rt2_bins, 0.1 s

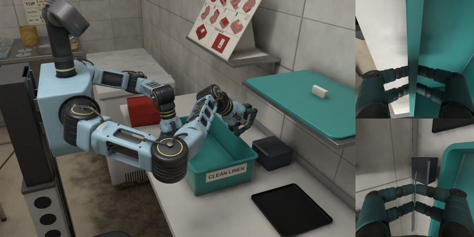R 646 -208 1053, 76 4 -64, -64 -3 -77, 0, tips 19 -5 108, 19 6 107, -19 6 107, -19 -6 107. L 401 -91 935, 13 -21 -97, 99 3 13, 0, tips 18 7 109, 19 -7 108, -19 -8 108, -19 7 108. Base. Camera 86 -1005 1602, 29 82 -48, 94 -34 -1

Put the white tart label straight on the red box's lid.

0 128 128 128 128 128 128 255 128 128 128 128 128 128 128 128 128 128 128 128 128 128 128 128 128 128 255 128 128 128 128 128 128 128 128 128 128 128 128 128 128 128
